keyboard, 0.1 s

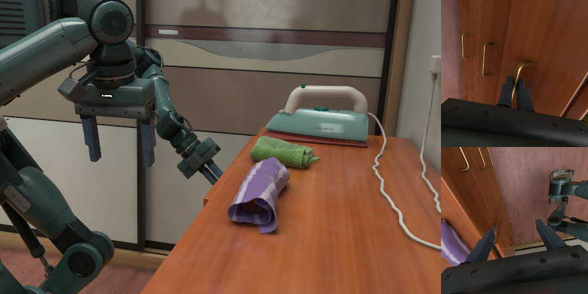R -148 188 683, 5 98 20, -98 0 21, 80. L 23 379 1126, 70 70 -17, 68 -72 -16, 10. Base. Camera 993, 1 24 97, 100 -4 0

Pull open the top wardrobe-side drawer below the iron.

L> a19 w3 x10
